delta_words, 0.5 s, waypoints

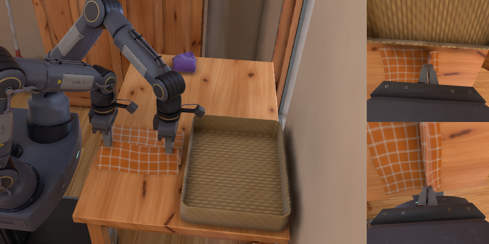R -221 869 879, -1 100 -7, -13 -7 -99, 2. L -33 869 852, -1 100 -6, -13 -7 -99, 3. Base. Camera 1742, 1 67 75, 100 -1 0

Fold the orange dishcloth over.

R right 11 down 4 away 85 tipnear 10 tipleft 1 close 2 L right 11 down 3 away 85 tipnear 11 tipleft 2 open 3 B500500500
